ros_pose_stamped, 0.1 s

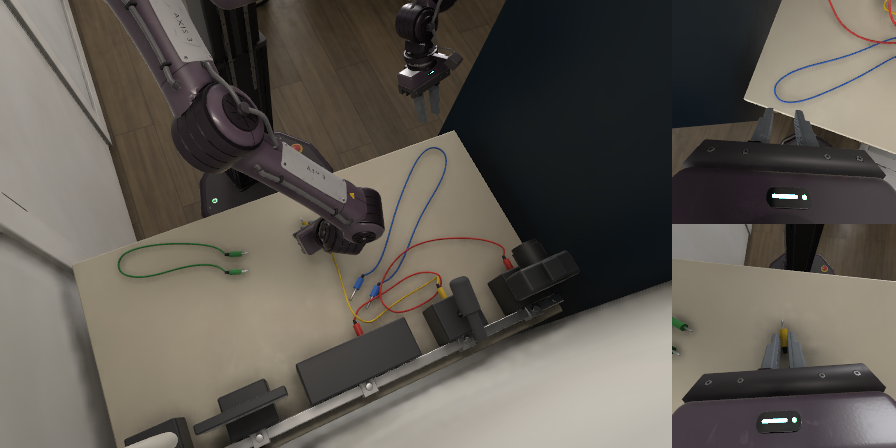R 399 -132 18, -50 2 -87, 5 100 0, 10. L 365 236 105, 50 0 -86, 0 -100 0, 30. Base. Camera 685 -377 975, -25 29 -92, 62 78 8
right_pose: {position: {x: 0.3990, y: -0.1319, z: 0.0181}, orientation: {x: -0.025, y: -0.966, z: -0.006, w: 0.257}}
right_gripper: {position: 0.0100}
left_pose: {position: {x: 0.3654, y: 0.2364, z: 0.1050}, orientation: {x: -0.965, y: -0.001, z: -0.261, w: 0.002}}
left_gripper: {position: 0.0300}
base: {forward: 0.0000, left: 0.0000, turn_left: 0.000}

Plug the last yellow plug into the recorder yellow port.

right_pose: {position: {x: 0.3987, y: -0.1322, z: 0.0224}, orientation: {x: -0.029, y: -0.966, z: -0.006, w: 0.258}}
right_gripper: {position: 0.0005}
left_pose: {position: {x: 0.3656, y: 0.2363, z: 0.1047}, orientation: {x: -0.965, y: -0.001, z: -0.261, w: 0.002}}
base: {forward: 0.0000, left: 0.0002, turn_left: 0.000}
